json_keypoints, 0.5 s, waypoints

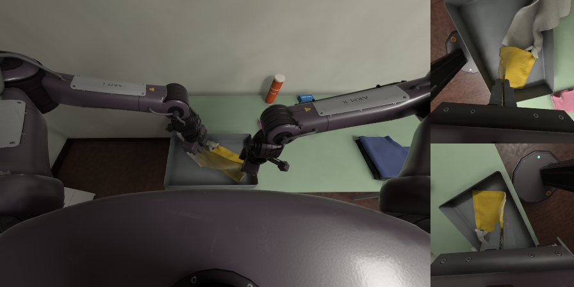R 313 -122 302, 8 8 -99, -92 38 -4, 4. L 388 63 289, -1 -15 -99, 93 -38 4, 3. Base. Head 0 62. Camera 121 0 855, 47 0 -88, 0 -100 0
{"right": {"points": [304.0, -131.6, 421.4, 324.2, -126.7, 302.6, 302.2, -117.6, 301.6]}, "left": {"points": [390.1, 80.5, 407.9, 398.9, 58.4, 289.8, 377.9, 67.0, 288.8]}, "base": [0.0, 0.0, 0.000], "head": [0.001, 1.082]}

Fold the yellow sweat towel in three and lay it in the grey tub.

{"right": {"points": [307.0, -127.0, 425.5, 327.7, -124.7, 306.6, 304.8, -112.2, 305.7]}, "left": {"points": [418.2, 77.3, 407.6, 422.8, 55.0, 289.3, 405.3, 64.5, 288.5]}, "base": [0.1, 0.0, 0.000]}
